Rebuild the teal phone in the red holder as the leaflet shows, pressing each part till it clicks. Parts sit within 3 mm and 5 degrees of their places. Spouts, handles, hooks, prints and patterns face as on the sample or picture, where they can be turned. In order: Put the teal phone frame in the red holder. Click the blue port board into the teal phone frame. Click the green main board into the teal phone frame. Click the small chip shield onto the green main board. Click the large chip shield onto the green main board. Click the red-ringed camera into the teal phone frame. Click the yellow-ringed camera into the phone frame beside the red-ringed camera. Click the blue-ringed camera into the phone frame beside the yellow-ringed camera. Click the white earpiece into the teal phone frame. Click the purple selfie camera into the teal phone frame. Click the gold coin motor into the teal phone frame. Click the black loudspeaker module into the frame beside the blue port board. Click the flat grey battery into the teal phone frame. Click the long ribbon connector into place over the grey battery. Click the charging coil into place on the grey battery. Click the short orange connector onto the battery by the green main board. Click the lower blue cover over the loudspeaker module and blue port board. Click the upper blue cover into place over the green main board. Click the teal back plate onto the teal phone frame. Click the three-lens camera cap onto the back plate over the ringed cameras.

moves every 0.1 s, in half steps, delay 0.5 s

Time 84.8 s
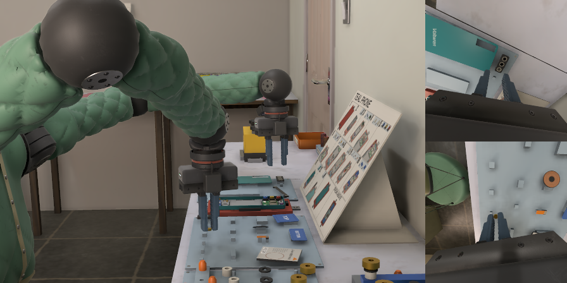C510 R494599556500600500597500522009e457499441 L542594671501600495599500515028e435552741

R513498604501512498500e530516607
R513498604501512498500e526518607
R511498603501512498500e522522606
R511500597501512498500e520526602
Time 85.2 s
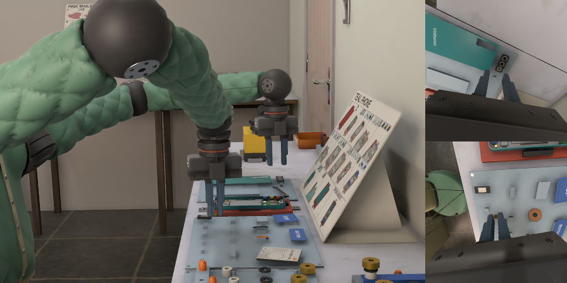C510 R498598579500600499599500512009e466498462 L542593670501600495599500515028e435551741

R511502587501510498500e516528594
R508504565501508498500e512526573
R504504541e509522550
R502500517e508518526
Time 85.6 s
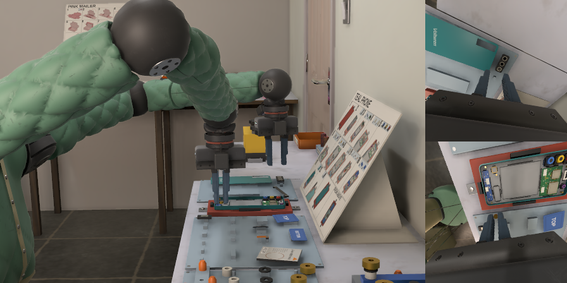C510 R502599603500600499600500503009e471499485 L542593670501600495599500515028e435551741

Re506516515
hold
hold
R497502500
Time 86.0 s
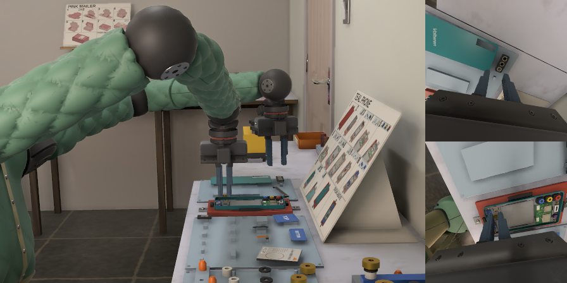C510 R504600620500600499600500496009e473502503 L542594671501600495599500515028e436551741

R497508500
R498508499
R498506499
hold
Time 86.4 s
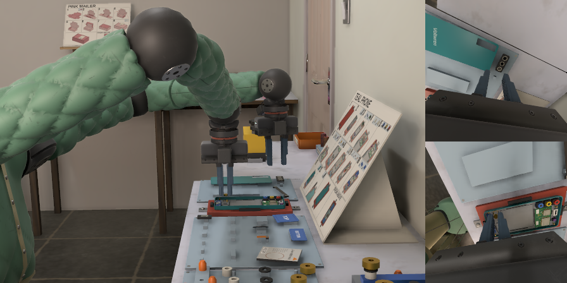C510 R505600621501600500600499496009e474503505 L542593670501600495599500515028e436551741

R497498498500502500511
hold
hold
hold
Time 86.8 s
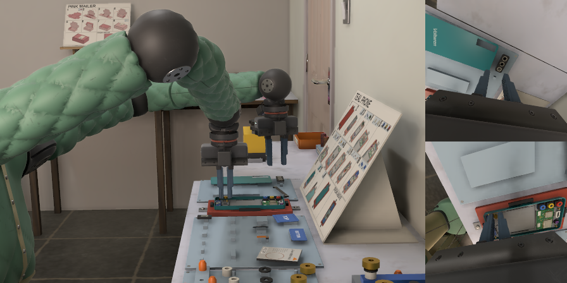C510 R505602622501600500600499496009e474504506 L542593671501600495599500515028e436551741

hold
hold
R498494499
R497492498500500500480
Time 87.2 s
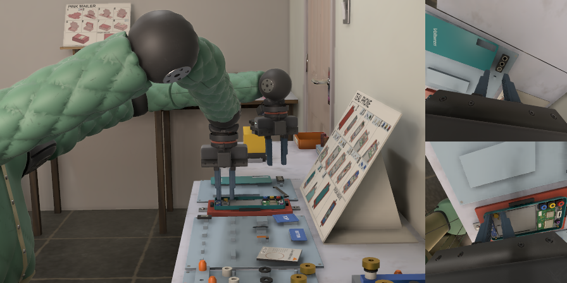C510 R505602622500600500600500495020e474504506 L542593670501600495599500515028e436551741

R489494494
R482498491
hold
R494498498
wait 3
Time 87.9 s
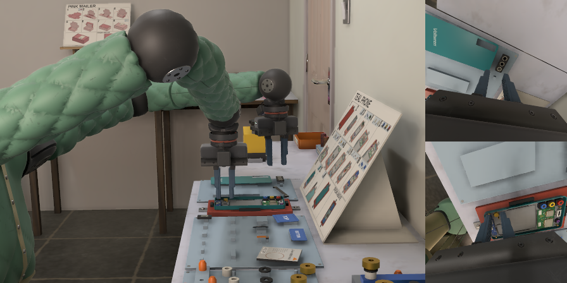C510 R504602621500600500600500495019e474504505 L542593670501600495599500515028e436551741

hold
R497502498
R497508498
R498514499
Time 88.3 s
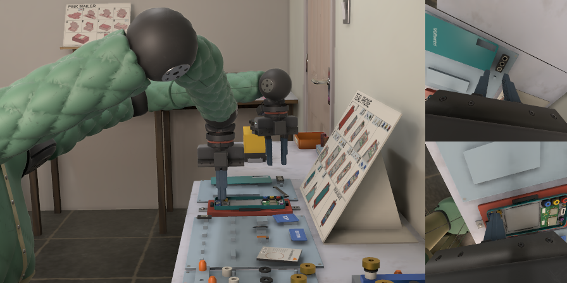C510 R502602621500600500600500495000e474503505 L542593670501600495599500515028e436551741

R498518499
R498518499
R498518499
hold
hold
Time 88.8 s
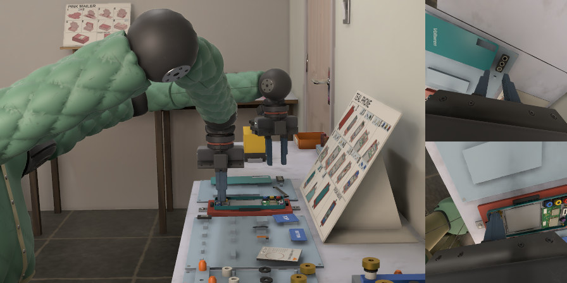C510 R502603620500600500600500495000e474504505 L542593670501600495599500515028e436551741

R498496499
R497478498499496502500
R495474491500488500500e501500496
R492478481500478500520e504504488
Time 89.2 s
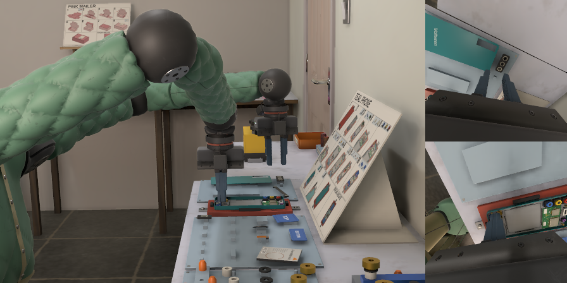C510 R502603620501600500600499495000e474504505 L541593670501600495599500515028e436551741

R491482475500468500500e508512481
R492486474500464500500
R491488475500464500500
R492490474500462500500
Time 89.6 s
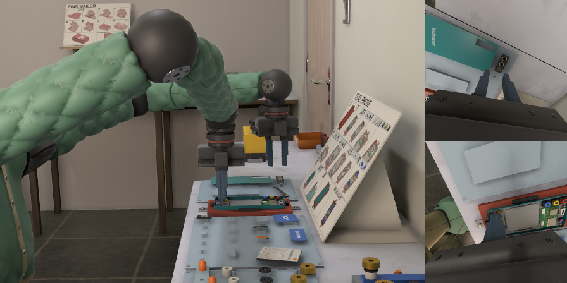C510 R503601620500600500600500497000e474504504 L542594671500600495599500515028e436552741

R491492473500462500500
R490494474500464500500
R492494474500464500500
R491496473500464500500
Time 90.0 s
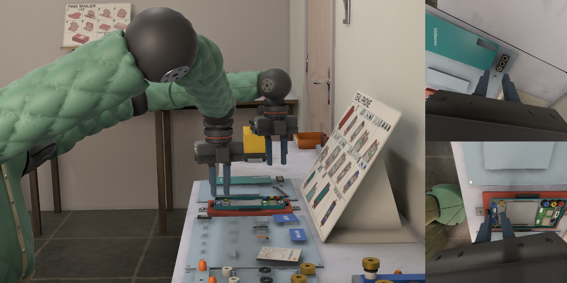C510 R501598615500600500598500521020e474503499 L542593670501600495599500515028e436551741

R491496473500462500500e508520481
R492496474500464500500e506518482
R491498475500464500500e508522481
R490498474500464500500e508524481
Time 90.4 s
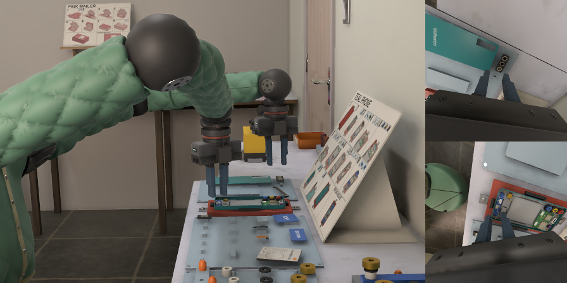C510 R500597610501600500588500548020e475506491 L542593670501600495599500515028e435551741

R491496473500464500500e508524481
R491498473500462500500e508524481
R492498474500464500500
R491500475500464500500
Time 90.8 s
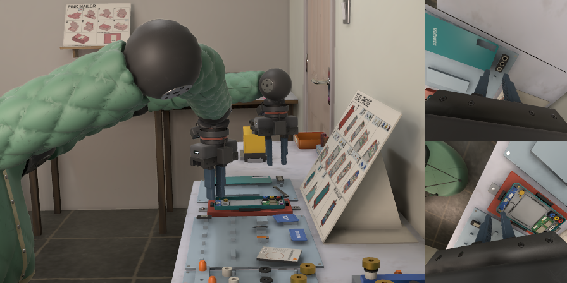C510 R498597604500600500571500571020e475508485 L542593670501600495599500515028e435551741

R491500473500462500500
R491498473500462500500
R491500475499464502500
R493500477499470502500
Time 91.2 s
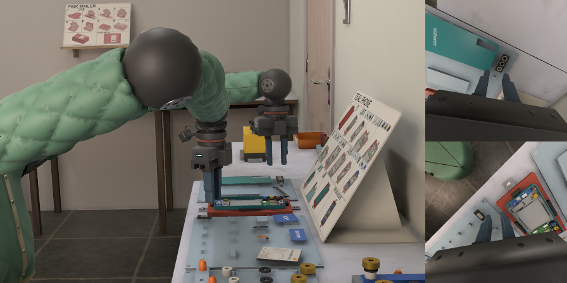C510 R497597599500600500548500588020e476511478 L542593670501600495599500515028e435551741

R494500482500476500500
R494498488501484498500
hold
R497498498500498500500
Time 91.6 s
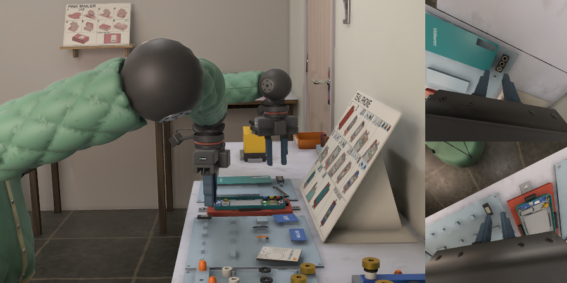C510 R495597593500600500522500598020e476514471 L542593670501600495599500515028e435551741

R498498499
Re501498511
hold
hold
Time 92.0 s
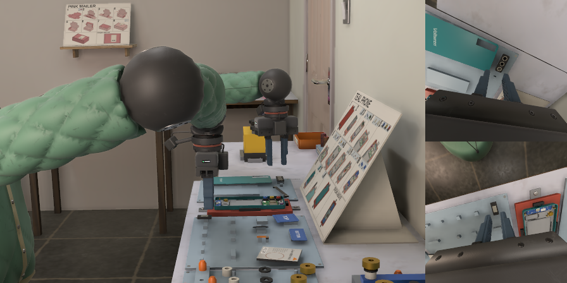C510 R494598590500600501506499600020e476517467 L542593670501600495599500515028e435551741

R491514498
R486528499500502500500
R488526499
R496514499
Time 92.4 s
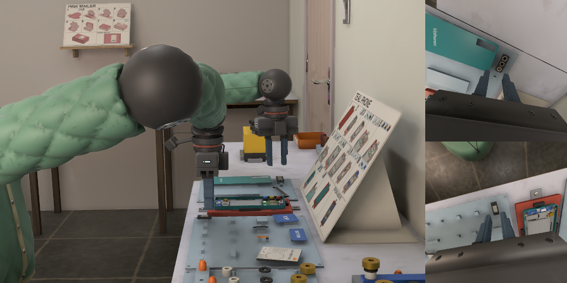C510 R494598590500600500505500600020e476516467 L542594670501600495599500515028e435551741

hold
hold
R497498500500500500491
hold
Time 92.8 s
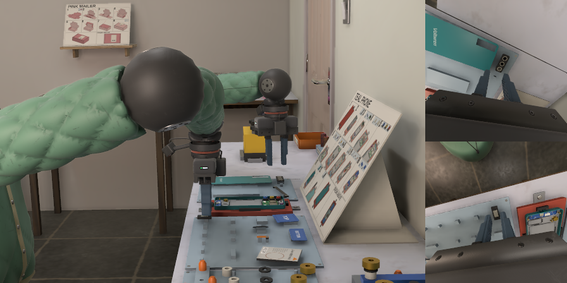C510 R493602590500600500506500600020e476517468 L542593670501600495599500515028e435551741

hold
hold
hold
hold
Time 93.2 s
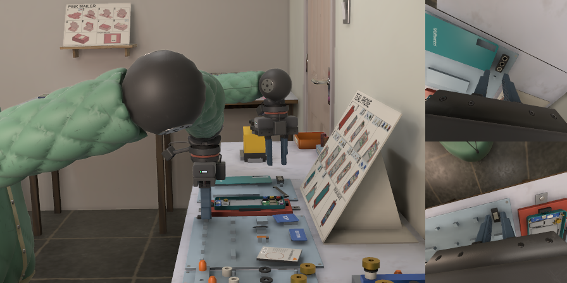C510 R493604590500600500506500600020e477518468 L542593670501600495599500515028e435551741

R497490498500500500494
R498486499498502499500
R502486504498512499500
R503488510501522498500
R505488514501530498500
R507490513500536500500
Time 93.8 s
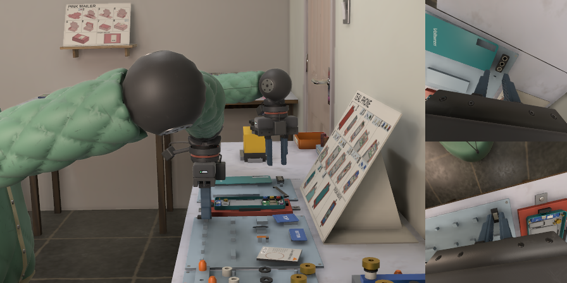C510 R493604590500600500506500600013e477519468 L542593670501600495599500515028e435551741

R509490515500538500500
R506490515500536500500
R506492515500536500500
R506494515501538498500e502492530
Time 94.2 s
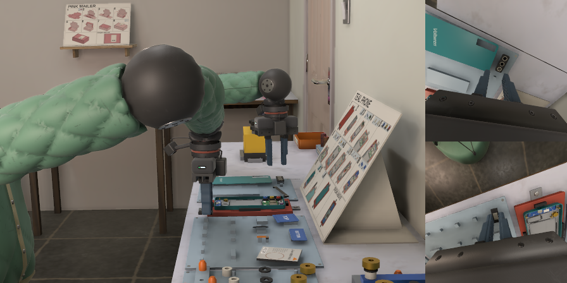C510 R493601592500600500518500598013e476517470 L542593670501600495599500515028e435551741

R506496515501536498500e501490528
R506496515501536498500
R508496516500536500500
R508496516500536500500
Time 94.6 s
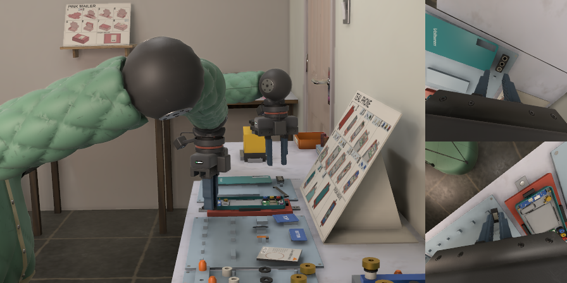C510 R495600595500600499545501589013e476514474 L542593670501600495599500515028e435551741

R507496513500538500500
R507496513501538498500
R506498515501536498500
R506498515500536500500e501496534
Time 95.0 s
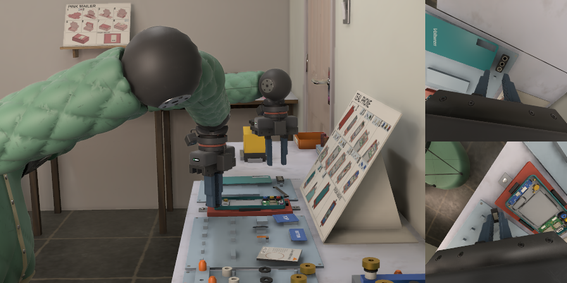C510 R497600599500600500568500573013e475510478 L542593670501600495599500515028e435552741

R508498516500538500500e501494534
R508498516500536500500e503498532
R506500515501536498500e503500532
R507500513501536498500e502500530
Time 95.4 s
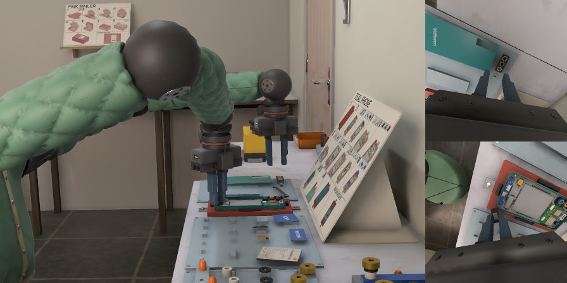C510 R500599602500600500586500551013e475508483 L542593670501600495599500515028e435551741

R506498512500534500500e502502530
R505498514500532500500e502504530
R504498511500524500500e503506525
R504498505500516500500e504506518
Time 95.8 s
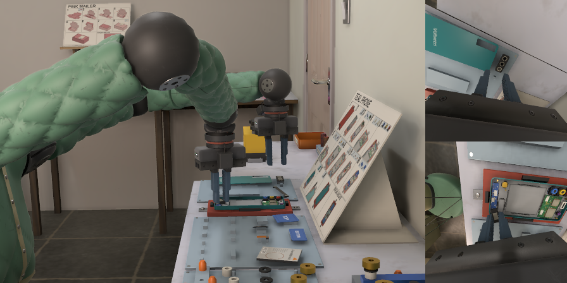C510 R502600606500600500597500525013e474505488 L542593670501600495599500515028e435551741

R499498502
hold
hold
hold
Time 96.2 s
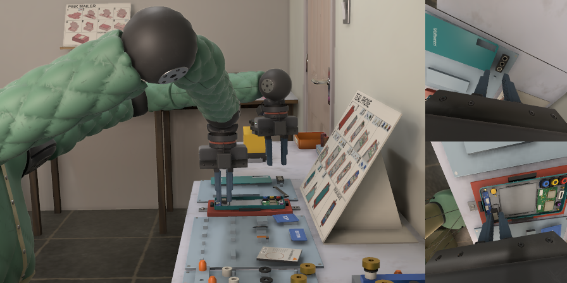C510 R503600609500600500600500500013e474503493 L542593670501600495599500515028e435552741

R497502498
R497506498
R498508499
R498508499
R498508499
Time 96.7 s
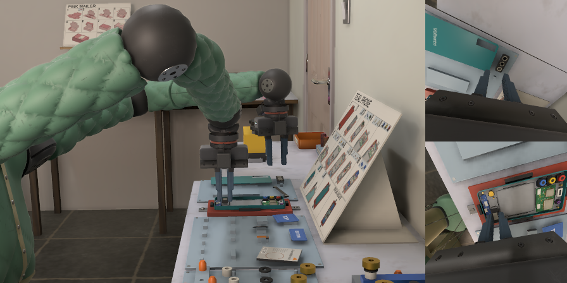C510 R504600610500600500600500495013e473502495 L542593670501600495599500515028e436551741

R497508498
R497514498
R497520498500500500500
R497522498
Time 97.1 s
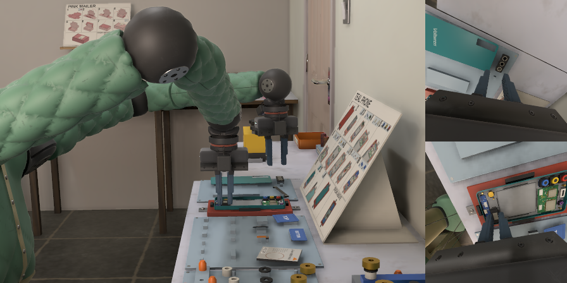C510 R504602610500600500600500495013e474503495 L542593670501600495599500515028e436551741

hold
hold
hold
R498512499
